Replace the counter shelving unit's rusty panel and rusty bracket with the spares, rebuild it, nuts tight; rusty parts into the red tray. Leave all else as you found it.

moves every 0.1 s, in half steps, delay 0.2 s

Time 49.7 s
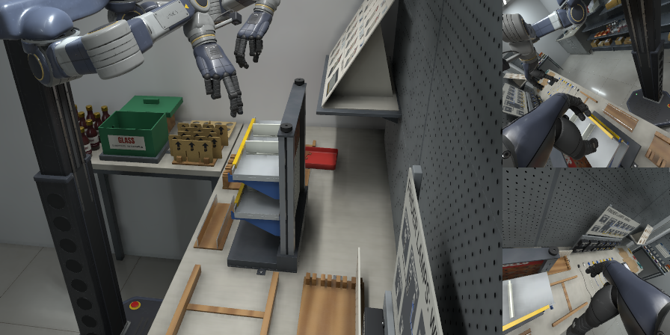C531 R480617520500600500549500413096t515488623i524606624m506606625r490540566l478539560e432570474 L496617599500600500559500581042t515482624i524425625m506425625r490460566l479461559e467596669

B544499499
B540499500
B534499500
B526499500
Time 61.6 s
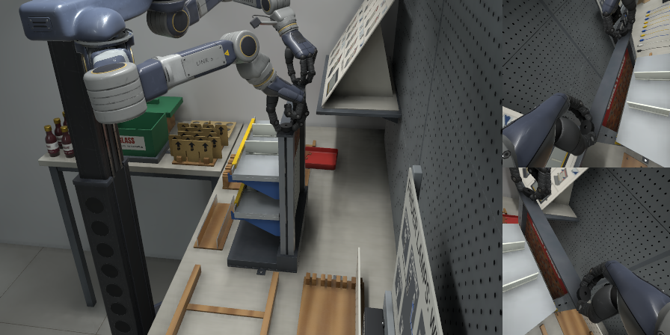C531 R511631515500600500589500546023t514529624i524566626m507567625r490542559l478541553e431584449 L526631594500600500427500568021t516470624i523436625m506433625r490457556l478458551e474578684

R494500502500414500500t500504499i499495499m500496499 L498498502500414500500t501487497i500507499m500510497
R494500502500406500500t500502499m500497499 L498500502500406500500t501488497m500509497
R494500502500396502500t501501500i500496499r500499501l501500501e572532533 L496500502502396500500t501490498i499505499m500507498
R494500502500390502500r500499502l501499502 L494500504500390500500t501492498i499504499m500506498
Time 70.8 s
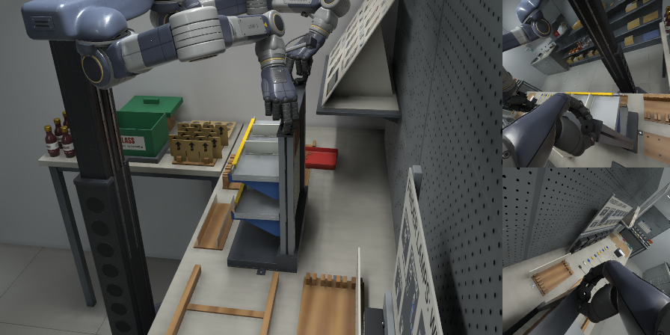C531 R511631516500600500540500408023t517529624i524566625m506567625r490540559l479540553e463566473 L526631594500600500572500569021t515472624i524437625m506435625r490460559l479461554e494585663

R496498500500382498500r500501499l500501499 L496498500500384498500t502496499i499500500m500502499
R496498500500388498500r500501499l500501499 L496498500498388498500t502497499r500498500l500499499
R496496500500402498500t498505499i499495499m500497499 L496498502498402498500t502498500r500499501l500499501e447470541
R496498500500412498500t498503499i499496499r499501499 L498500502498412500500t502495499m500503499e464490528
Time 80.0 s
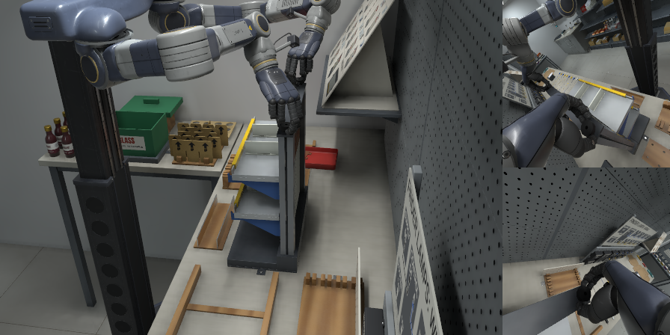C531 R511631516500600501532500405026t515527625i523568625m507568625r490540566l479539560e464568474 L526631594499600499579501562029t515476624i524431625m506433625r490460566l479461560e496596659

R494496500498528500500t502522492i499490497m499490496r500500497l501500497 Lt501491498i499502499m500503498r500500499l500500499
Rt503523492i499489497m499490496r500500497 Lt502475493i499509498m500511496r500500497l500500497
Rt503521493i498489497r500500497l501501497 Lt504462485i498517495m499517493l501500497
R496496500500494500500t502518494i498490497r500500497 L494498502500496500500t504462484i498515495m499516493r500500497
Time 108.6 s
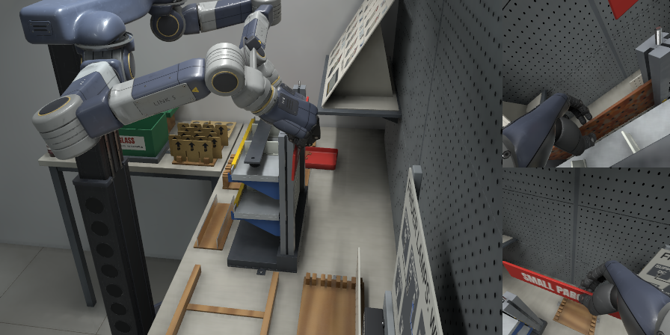C531 R515615466509588546598500481000t515540624i524553625m506553626r490543556l478542551e409595446 L519655554502600500402502518023t515472624i524434625m506434625r490460566l479461559e504587636

Rt507543472m497474482 Lt500495500m500504500
Lt500495500i500504500m500504500
Lt500496500i500504500m500504500
Lt500496500m501504500
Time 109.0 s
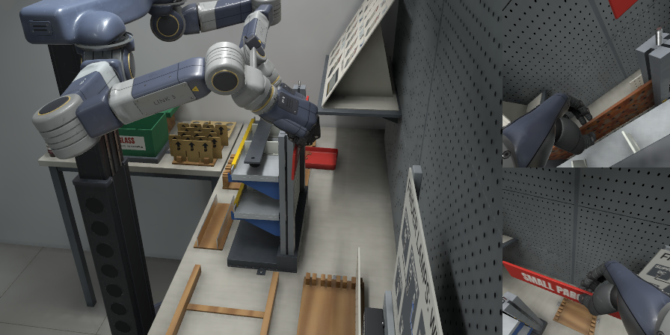C531 R515615466509588546598500481000t515540624i524553625m506553626r490543556l478542551e409595446 L519655555502600500402502518017t515469624i524436625m506437625r490460566l479461559e504587636

Lt500496500i500504500m501504500
Lt500496500i500504500m500505500
Lt500496500i500504500m500505500
Lt500496500i500504500m500505500
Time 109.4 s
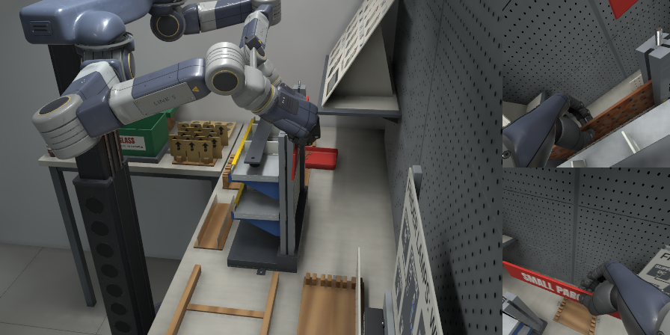C531 R515615466509588546598500481000t515540624i524553625m507553626r490543556l478542551e409595446 L519655554502600500402502518007t515464624i524441625m507442625r490460566l479461559e504587636

Lt500501500i500504500m499500500
Li500504500m500499499
Lt500498499i500501500m500502499
Lt502479493i498507497m499510496r500500499l500500499
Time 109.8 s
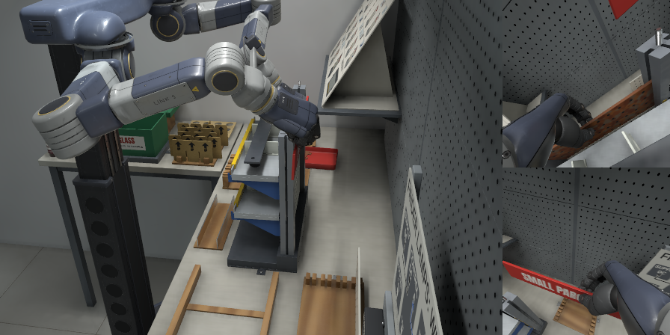C531 R515615466509588546598500481000t515540624i524553625m507553626r490543556l478542551e409595446 L519655554502600500402502518003t515463625i524445625m506445626r490460566l479461559e504587636

Lt505463481i496515492m498518491r500500497l501500498
Lt507454471i495522488m498523486l501499497
Lm498523485r500500497
Lr500500497l501500497
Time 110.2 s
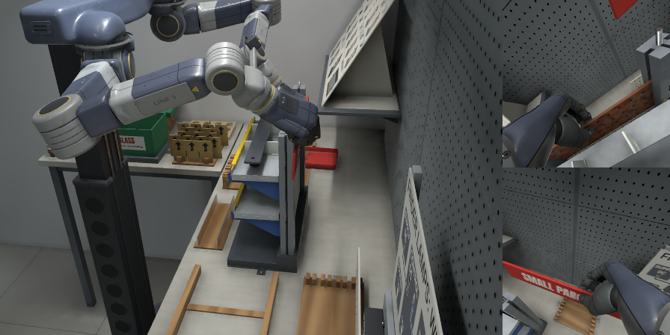C531 R515615466509588546598500481000t515540624i524553625m507553626r490543556l478542551e409595446 L519655554502600500402502518000t515460624i522446625m507446625r490460564l479461558e504587636

Lr500500497l500500498
Lr500500497l500500498
Lr500500497l500500498
hold
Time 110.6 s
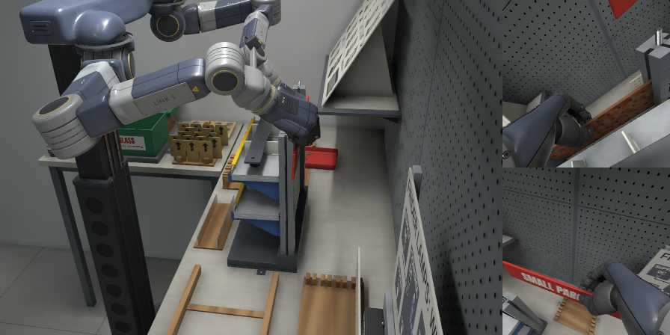C531 R515615466509588546598500481000t515540624i524553625m507553626r490543556l478542551e409595446 L519655554502600500402502518000t515460624i523446625m506446625r490460560l479460555e504587636

Lt507457472m498523485r500499498l500499498
L498498504
hold
Lr499499499l500499499
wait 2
L498480504r500499499e500484500
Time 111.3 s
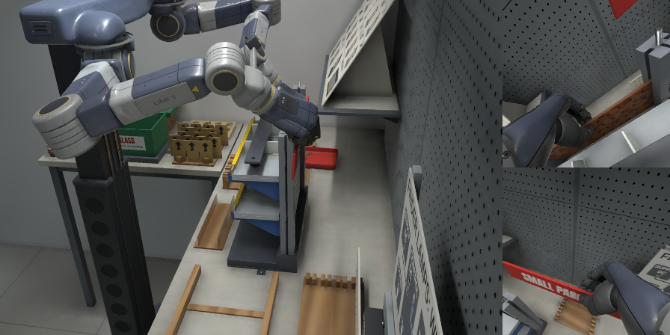C531 R515615466509588546598500481000t515540624i524553625m507553626r490543556l478542551e409595446 L519655555502600500402502518000t515460624i523446625m506446625r490458557l478459551e504587636

L498460504e498470500
Rt507543473i494477487m497474481 L496442504
R496500504 L496432504
L498428502
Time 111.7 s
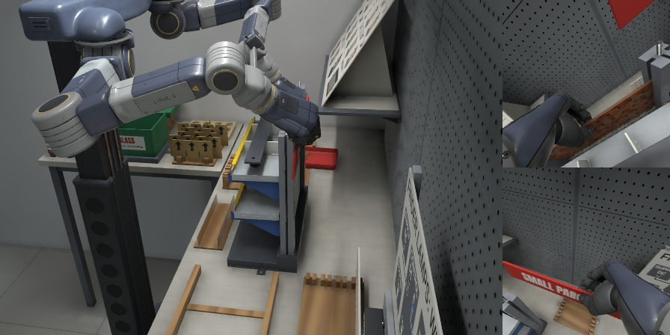C531 R515615466509588546598500481000t515540624i524553625m506553625r490543556l478542551e409594446 L519647555502600500402502518000t515460624i523446625m506446625r490458556l478459551e503582637

L498428504e494464504
L496426504e492458501
L496426502
L496428504
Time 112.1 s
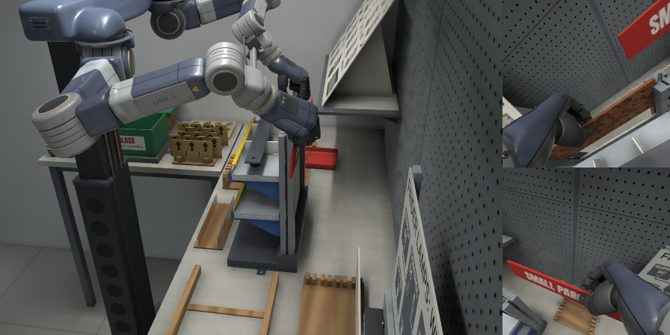C531 R515615466509588546598500481000t515540624i523554625m506552625r490543556l478542551e409594446 L519632555502600500402502518000t515460624i523446625m506446625r490458556l478459551e502574638

L496428504
L498428502e490466497
L496430506m498524484r500499500e490468501
L489440519500504500500e491484517
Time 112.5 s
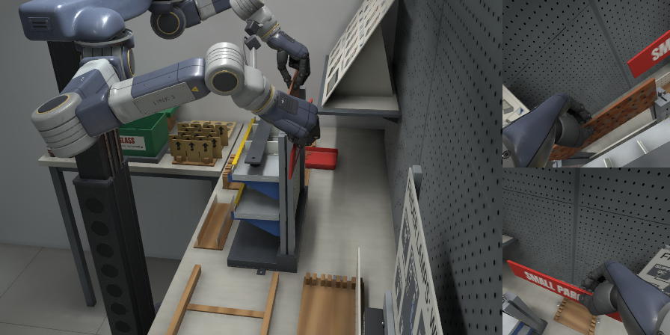C531 R515615466509588546598500481000t515540624i523554625m506552625r490543556l478542551e409594446 L519616555502600500402502518000t515460624i523446625m506446625r490458556l478459551e500567639

L483454541500508500500e496514536
L475474571500514502500
L468494592500520502500e478542595
L463500602500524500500e465550604
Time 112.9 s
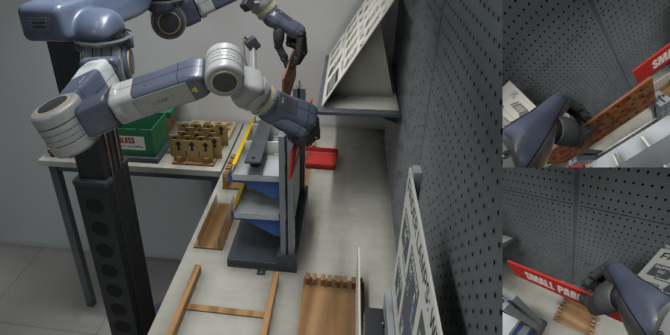C531 R514615465509588546598500481000t515540624i523554625m506552625r490543556l478542551e409594446 L516606563501600500403501524000t515460624i523446625m506447625r490457556l478459551e498568648

L461502604502524500500e453552605
L461502602502522502500e439550602
L461504600502524502500e427562599
L465510598502526502500e418574589
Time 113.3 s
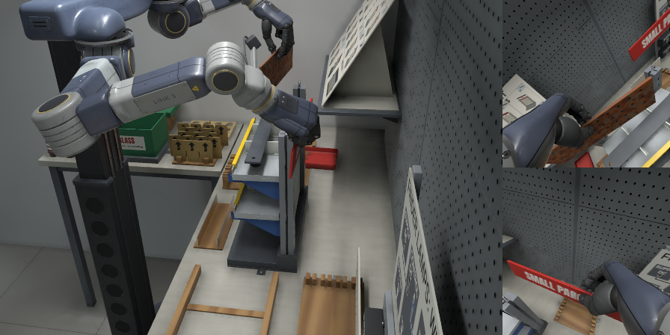C531 R515615466509588546598500481000t515540624i523554625m506552625r490543556l478542551e409594446 L508607585501600500409501541000t515460624i523446625m506447625r490457556l478459551e487579671

R498498504 L469520598504528504500e409578576
R497498520 L475530599506530506500
R495496542500500498500 L482538597508530507500t506457473
R494496566 L488548591512532507500
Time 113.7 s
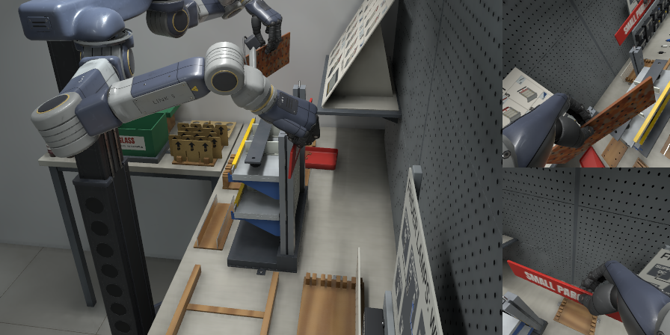C531 R514615468509588546598500481000t515540624i523554625m506552625r490543556l478542551e409594446 L502611607499600502419498559000t515460624i523446625m506447625r490457556l478459551e467597689

R492496586 L492556586513534509500
R491496598500500498500t506543473m497474481 L497564578513534509500
R489496604e510470499 L503568572514534507500e448546501
R489496605502500498500e518460499 L505568571516534507500e460530499
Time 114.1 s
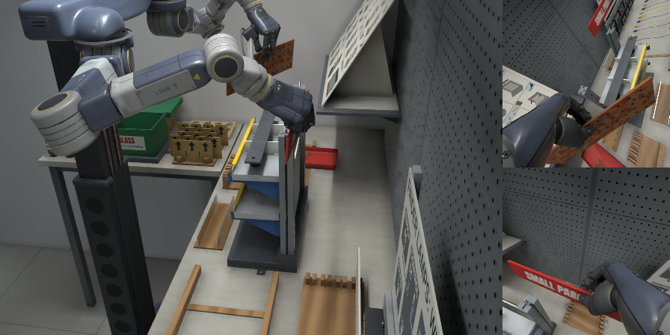C531 R513614485510588546598499481000t515540624i523554625m506552625r490543556l478542551e410593446 L500624626495599511437488576000t515460624i523446625m506447625r490457556l478459551e451614692

R489494604e530466502 L503568568515534509500e468524498
R489494604502500498500e540468503 L503568568515534509500e474520498
R491496604e550466507 L506570567516534507500e478514499
R491496604502500498500e559464512 L508574565516532507500e486510499
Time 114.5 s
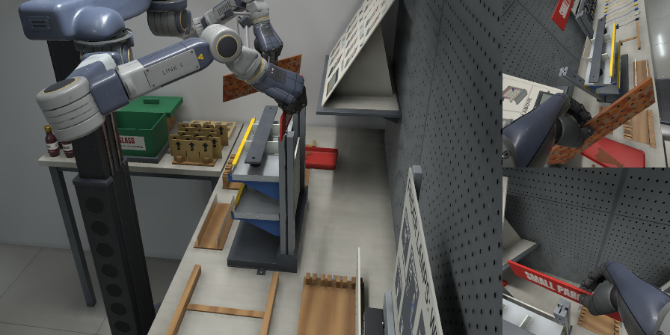C531 R512614508511588547598498481000t515540624i523554625m506552625r490543556l478542551e415585446 L502639642493597524459476588000t515460624i523446625m506447625r490457556l478459551e442620692

R489494604e567468516 L512578561518532505500e492508497
R489494600502500498500e581496519 L516582553520530505500e502508496
R490496592e583502524 L521586545522528503500e512506495
R493498570502500498500 L526588536524528502500e518508493
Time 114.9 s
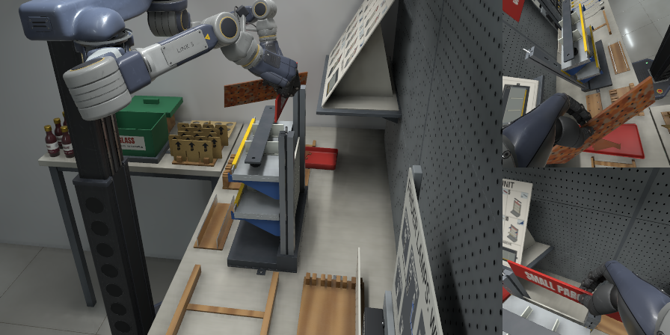C531 R510613531512587547598497481000t515540624i523554625m506552625r490543556l478542551e430579449 L505657656495593537482463591000t515460624i523446625m506447625r490457556l478459551e440622691

R495496546 L528590528524526502500e525510492
R493498522 L531590522524522500500e529522482
R494498506t505542474 L533592518524520498500t505458473m498524483
L533592512524520498500
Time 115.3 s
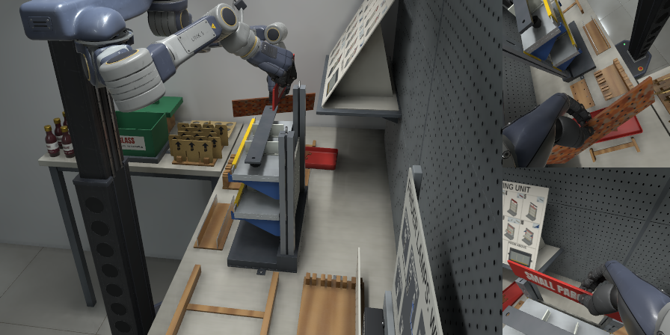C531 R510613543512587547598496481000t515540624i523554625m506552625r490543556l478542551e440577453 L512678664502584553500447584000t515460624i523446625m506447625r490457556l478459551e445625689

L535592512524520498500
L535590512522518497500
L533584512520516497500
L526564508516514497500
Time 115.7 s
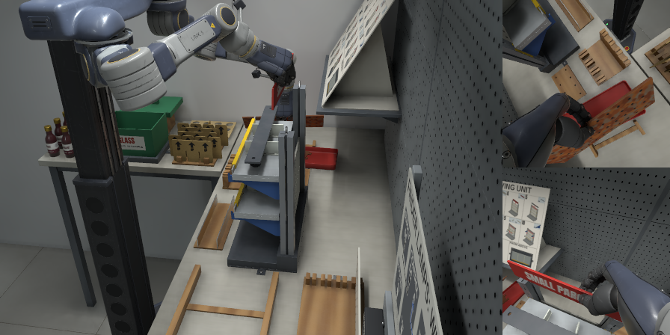C531 R510613543512587548598496481000t515540624i523554625m506552625r490543556l478542551e440577453 L521699668511574567512432573000t515460624i523446625m506447625r490457556l478459551e453630683

L516540505512510497500
L506518502
hold
L498498498500500498500
